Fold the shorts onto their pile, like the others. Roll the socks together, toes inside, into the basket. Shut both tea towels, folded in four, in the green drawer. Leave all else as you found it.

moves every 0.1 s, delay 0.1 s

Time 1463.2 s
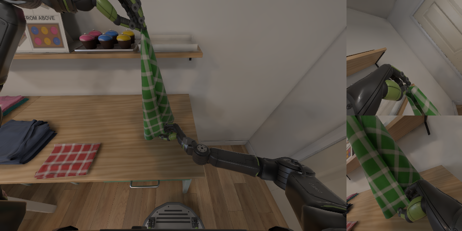C546 R486622335409538518512481598024t515527624i521566626m504565625r488566622l473569609e598603278 L478515346560574530434567467000t516453622i527446626m504448625r488453622l473451609e390546288 E500546

R498500499t500504500i500494500m500495500r500495500l500495500
R499500499t500504500i500494500m500495500r500495500l500495500
Rt500504500i500494500m500495500r500495500l500495500
Rt500504500i500494500m500495500r500495500l500495500
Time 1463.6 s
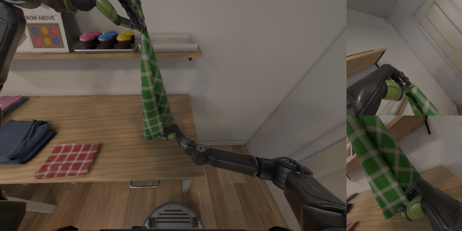C546 R485623335409538518511481598011t515532624i521558626m504559625r488560622l472562609e597604278 L478515346560574530434567467000t516453622i527446626m504448625r488453622l473451609e390546288 E500546

Rt500504500i500494500m500495500r500495500l500495500
Rt500504500i500493499m500495500r500495500l500495500
Rt500505500i500493498m500495500r500495500l500495500
Rt500505500m500495500r500495500l500495500
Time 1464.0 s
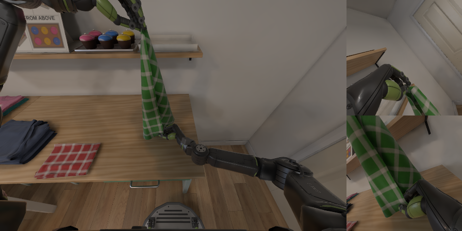C546 R485623335409538518512481598000t515536625i521551626m504553626r488553622l472556609e597604278 L478515346560574530434567467000t516453622i527446626m504448625r488453622l473451609e390546288 E500546

Rt500506500m500494500r500495500l500495500
Rt500508498m500497499r500496500l501496500
Rt502522492i498489496m501493496
Rt504534484i497482492m501489494
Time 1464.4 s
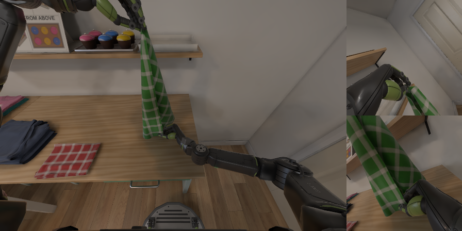C546 R485623335409538518512481598000t515537626i522551626m504551627r488547622l472550609e597604278 L478515346560574530434567467000t516453622i527446626m504448625r488453622l473451609e390546288 E500546

Rt504536481i497479490m501488493
Rt504535482
hold
Rm503492496
